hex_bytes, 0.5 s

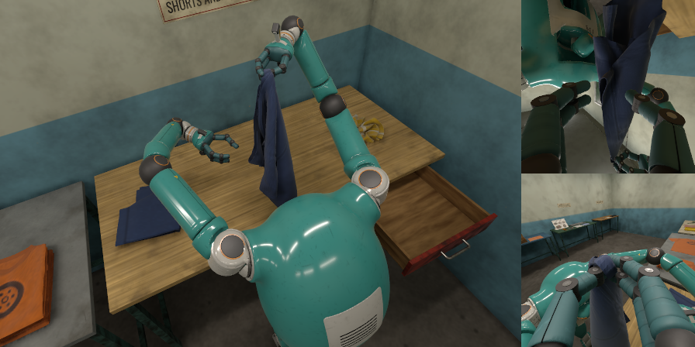R -20 428 771, -39 18 -90, -92 1 40, 0, tips 0 -2 143, 12 7 148, -12 1 146. L -170 726 785, 88 21 -42, 43 0 90, 49, tips 0 34 146, 12 -33 147, -12 -33 147. Base. Camera 1871, -6 73 68, 100 8 0

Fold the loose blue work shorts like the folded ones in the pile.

800800800800800800FFF8008008008008008008008008007BC7A1A5F800800800A818007FD80180080F7FF80080D7FF800800800
